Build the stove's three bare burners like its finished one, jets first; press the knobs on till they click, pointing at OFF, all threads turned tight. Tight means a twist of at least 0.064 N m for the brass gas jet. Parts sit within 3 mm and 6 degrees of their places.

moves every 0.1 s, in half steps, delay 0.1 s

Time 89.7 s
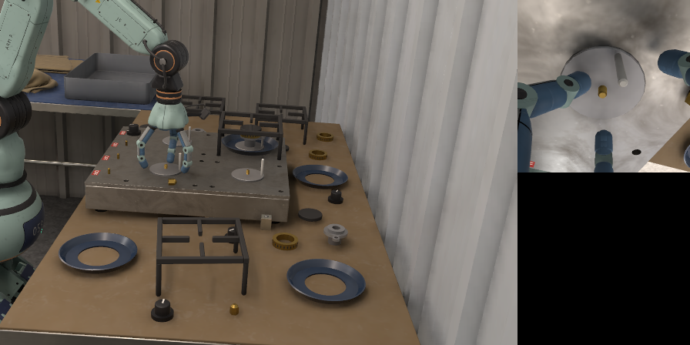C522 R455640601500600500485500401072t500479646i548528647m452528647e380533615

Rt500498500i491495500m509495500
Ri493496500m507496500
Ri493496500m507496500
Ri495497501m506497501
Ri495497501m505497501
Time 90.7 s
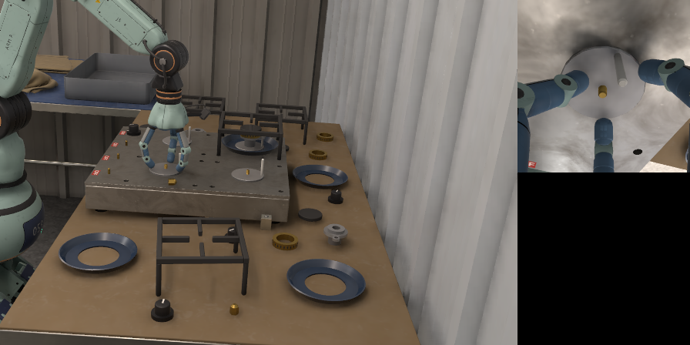C522 R455640601500600500484500401050t500477646i534519647m467519648e380533615

Ri495497500m506497500
Ri495497500m506497500
Rt500504500i494497499m507496499
Ri494496499m507496499
Rt500505500i494497499m506496499
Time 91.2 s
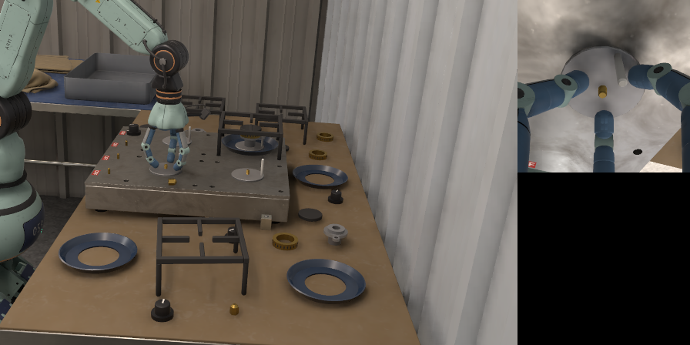C522 R455640601500600500484500401037t500478646i526515647m476514647e380533615

Rt500505500i495497500m505497500
Rt500505500i496498500m505497500
Rt500505500i496498500m505497500
Rt500505500i495497500m505497500
Rt500505500m505497500
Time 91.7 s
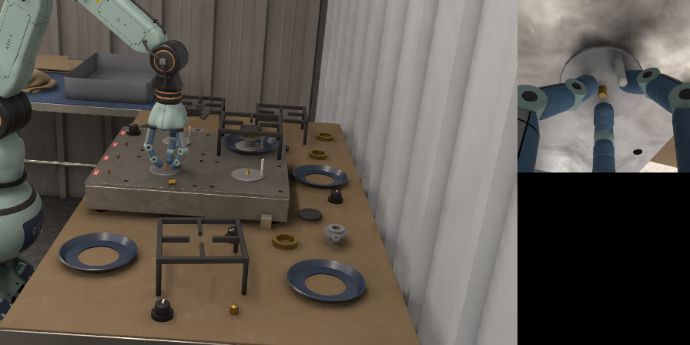C522 R455640601500600500484500401020t500486646i519511647m484509647e380533615

Rt500505500i495497500m505497500
Rt500505500i495497500m505497500
Rt500505500i495497500m501499499
Rt500500499i495497500
Rt500499500i495497500
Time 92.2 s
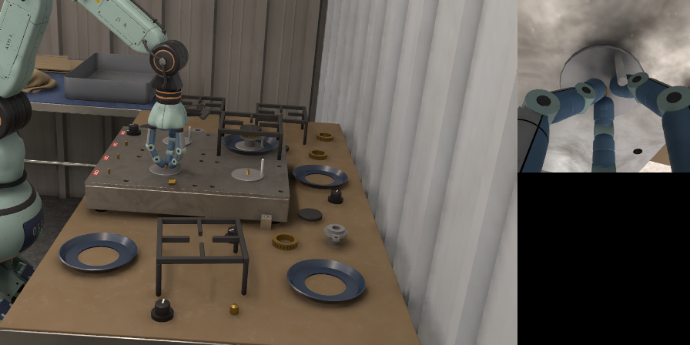C522 R454640601500600500484500401006t500493647i512507647m489507648e380533615

Ri495497500
Ri495497499
Rt500506497i492496495m508496496
Ri493496495
Rt500507497m507496497
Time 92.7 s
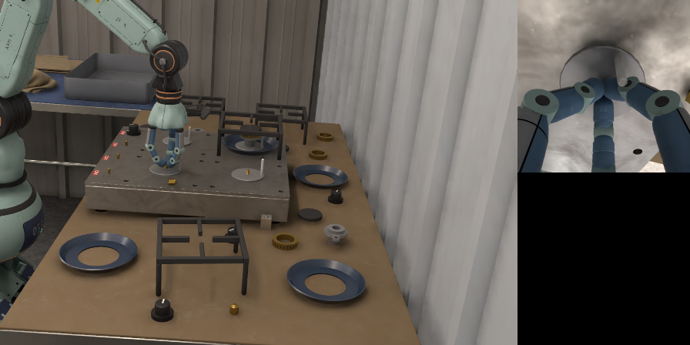C522 R455640601500600500484500401002t500493647i506504647m489506646e380533615

hold
R502502501
Ri494495496
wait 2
R502502501500508500500
R502502501500514500500
R502502501500518500500
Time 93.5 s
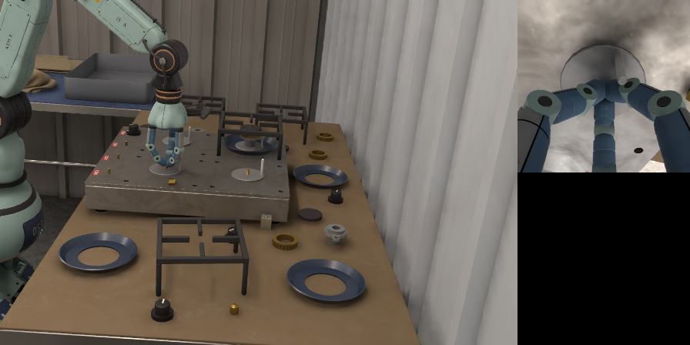C522 R454639601500600500482500402000t500494646i506505646m492505645e380533615

R502502501500518500500
R502502501500518500500
R502504501500520500500
R502504501500520500500i493494496m506496497
R502502501500518500500t500506497i492494495m507495497
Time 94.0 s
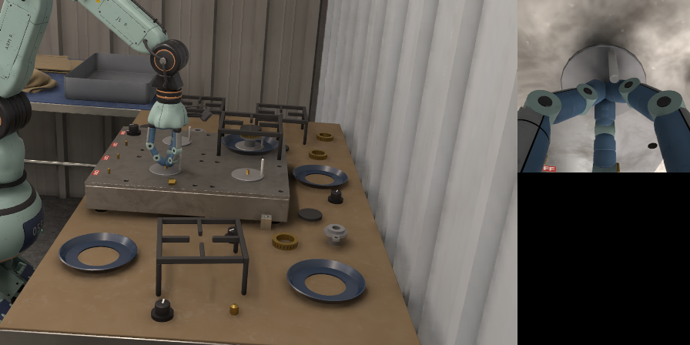C522 R454639601500600499465499406000t500495646i506505646m492506645e380533615

R502502501500518500500t500507496i491493494m507494496
R502502501501518498500t500508495i490492493m508493495
R502504501501518498500t500509495i488492492m509493494
R502504501500518500500t500509495i488491492m510492494
R503502502500520500500t500510495i487491491m511492493
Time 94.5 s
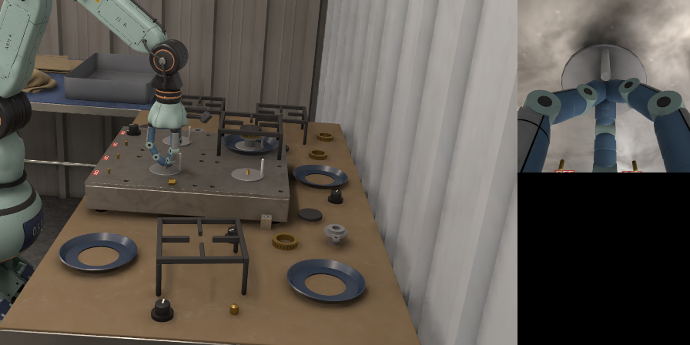C522 R454639601500600500450500413000t500495646i506505646m493506645e380533615

R503502502500520500500t500511494i486490490m512491492
R504502500500518500500t500512493i485489489m513490491
R504504500500518500500i484489488m514490490
R503504502501520498500t500513492i483488487m515489489
R503502502501518498500i482487487m516489489
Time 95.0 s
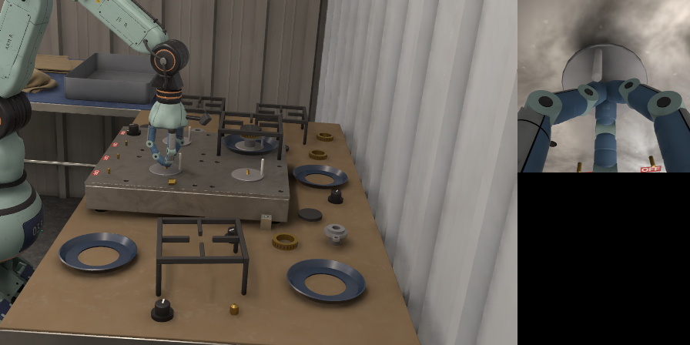C522 R454639601499600500436499424000t500496646i505505646m493506645e381534615

R504502500500518500500t500514491i481487486m516488488
R503504499500518500500t500515491i480486485m517488487
R503504499500518500500t500516490i479486484m518487486
R504502500500518500500i479485483m519487486
Rt500517489i478485482m520486485
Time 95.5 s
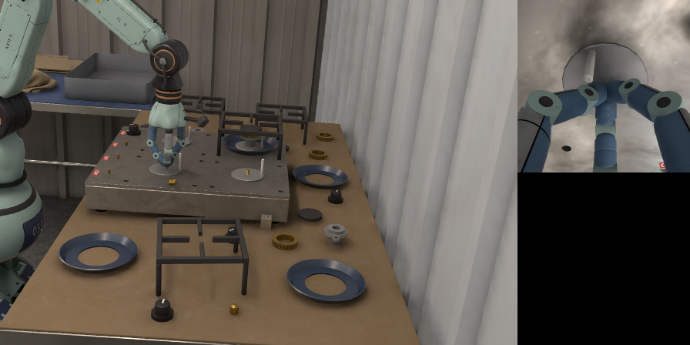C522 R454639601499600500425500434000t500496645i505505646m494506645e381534615

R504502500499504497500i477484481m521486484
Rt500518488i476484480m522485483
Rt500519487i475483479m522485482
R502500501500500500500i474483478m523484481
Rt500520486i474482477m524484480
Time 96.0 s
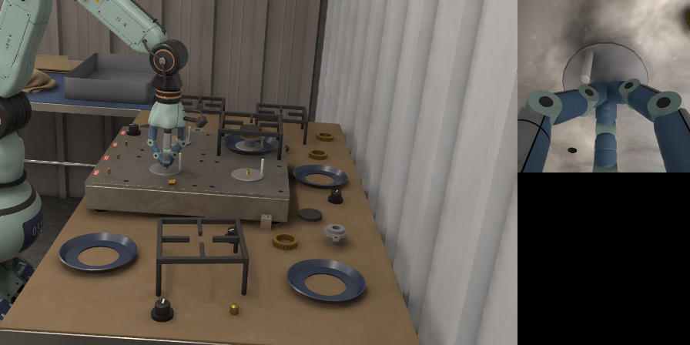C522 R454639601500600500420500440000t500496645i505505646m494506645e380533615

Rt500521485i473482476m525484479
Rt500522485i472482475m525483478
R500500500t500522484i471481474m526483477
Rt500523483i471481472m527482475
Ri470481471
Rt500520485i474483476m524485479
Rt500516488i478486481m520487484
Rt500512490i482488484m516490486
Rt500498496i496497494m503497495
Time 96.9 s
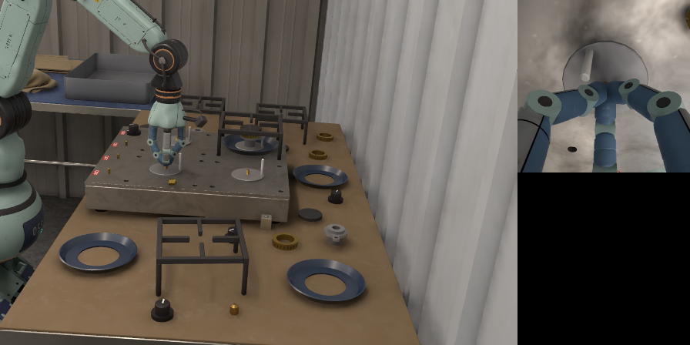C522 R454639601500600500420500440000t500496645i505505646m494505644e380533615

Rt500484501i511507501m489505502
Rt500481503i516510503m485508504
Rt500485503i514509503
Rt500494501i508504502m493504502
Rt500499500i502501500m498501500
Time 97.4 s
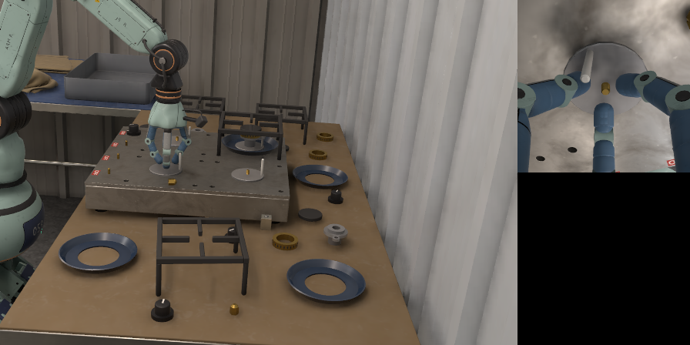C522 R454639601500600500420500440028t500477646i518512647m482511646e380533615

Rt500501500i500499500
hold
Rm501500500
hold
Rt500501500i500499500
Ri499499500m501499500
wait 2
R500500500500492500500
R502502501500450500500
R504504500500408500500
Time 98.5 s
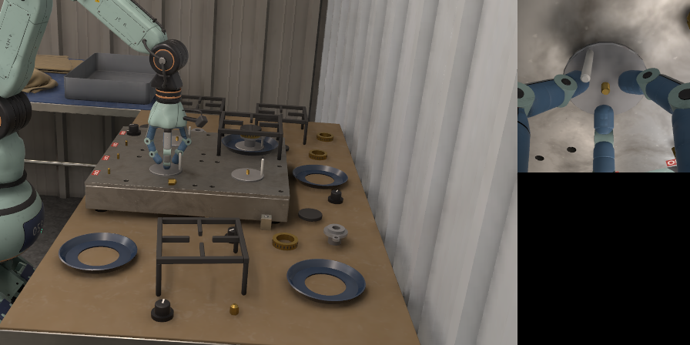C522 R454639601500600500422500438028t500478646i519511647m481511647e380533615

R503502499500390500500
R500500500500394500500
R499500502500432500500
hold
hold
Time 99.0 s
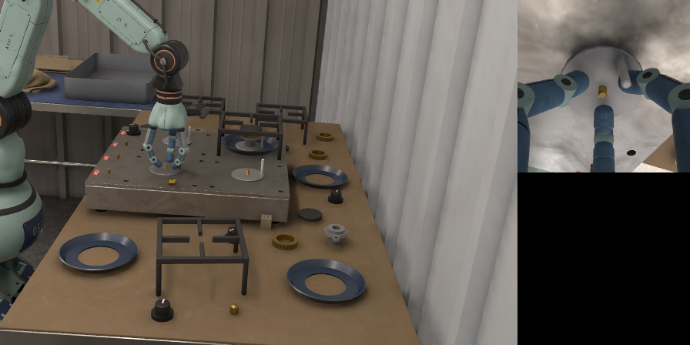C522 R455640601500600499495499400028t500478646i519511647m481511647e380534615

hold
Rt500504500i495497500m504498500
hold
Rt500504500i495497500m504497500
Rt500504500i495497500m504497500
Rt500504500i495497500m504497500
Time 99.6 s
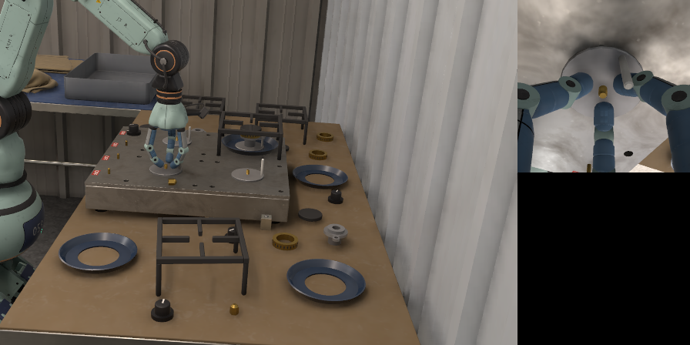C522 R455640601500600499496499400019t500482646i515509647m485509647e380534615

Rt500504500i495497499m505498500
Rt500504501i495497500m505498500
Rt500504501i495497500m501500500
Rt500505500i496497500m500500499
Rt500506499i496497499
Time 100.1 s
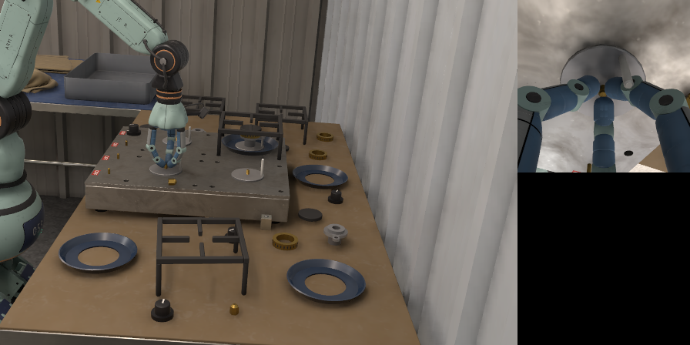C522 R454640601500600499495499400007t500488647i507505647m489507648e380533615

Rt500506499
Rt500504498i495497497m506497498
Rt500502498
Rt500503497i493496495m508495496
Rt500504498i493495496
hold
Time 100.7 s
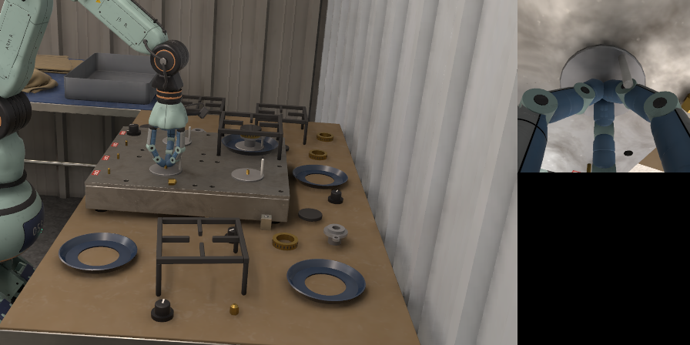C522 R454640601500600499495499400000t500493646i504503646m491506646e380533615

R502502501500502500500
R502502501500510500500
R502502501500516500500
R502502501501518498500
R500502500501520498500
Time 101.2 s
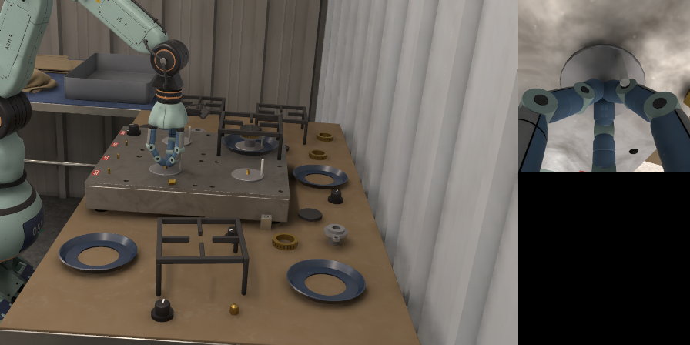C522 R454640601500600499487499401000t500493646i504504647m491505645e380534615

R500502500500520500500
R502502501502514501500
hold
R502502501500502500500
Rt500506497i492494495m506496497
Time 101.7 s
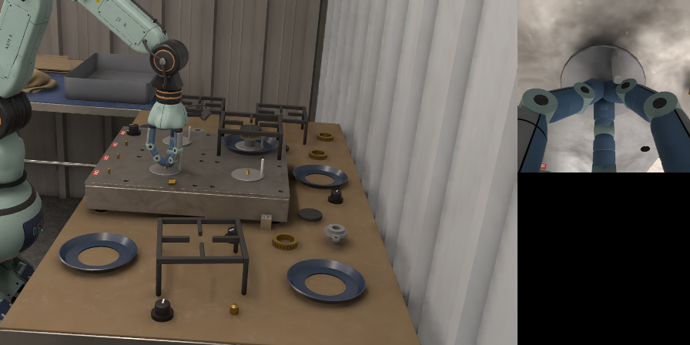C522 R454639601500600500475500403000t500493646i505503647m492505645e380534615

Rt500503499i496497497m502498499
R500500500
Rt500502498
Rt500502498
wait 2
Rt500502499i496498498m502499499
Rt500497500i502501499m498501500
Rt500489500i510506500m493504501
Rt500486500i514508500m490506501
Rt500490501
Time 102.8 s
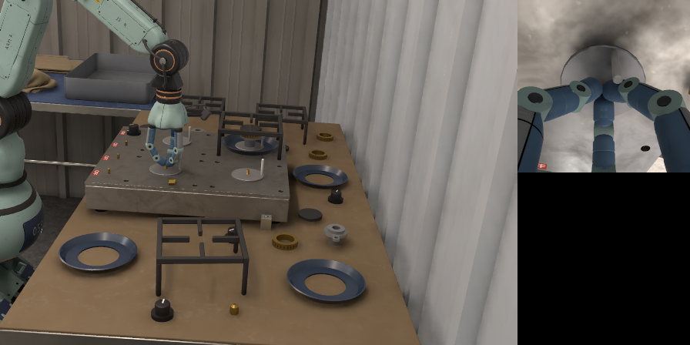C522 R454639601500600500475500403006t500488646i507505646m489506645e380533615

hold
Ri503501500
hold
hold
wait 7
R502502501500478500500
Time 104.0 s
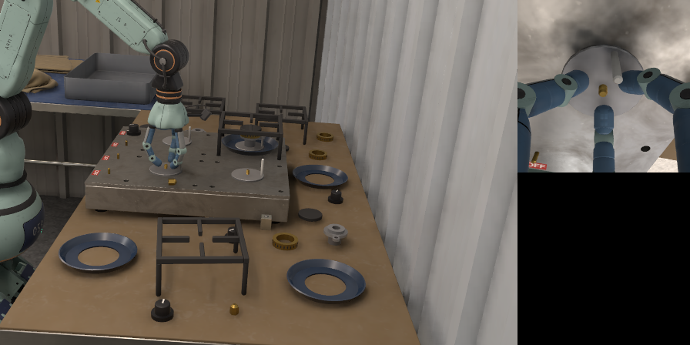C522 R454639601500600500475500403028t500478647i519511646m481511646e380533615

R501504503500458500500
R499502502500470500500
hold
hold
R500500500500500500500
